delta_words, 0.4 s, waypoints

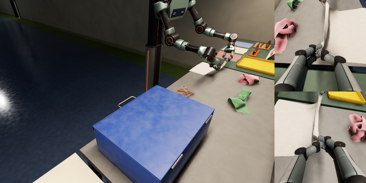R 665 556 1247, 58 70 42, 73 -22 -65, 0, tips 0 4 141, 12 1 146, -12 5 148. L 834 555 1422, -35 69 -63, -73 22 64, 0, tips 0 -2 142, 12 -3 148, -12 0 147. Base. Camera 1458, 0 54 84, 100 0 0

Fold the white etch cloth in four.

R left 30 up 24 away 28 tipnear 4 tipright 4t500520486i500478486m500473483 L left 33 up 23 away 29 tipnear 4 tipright 4t500477484i500526484m500523485 B500500500
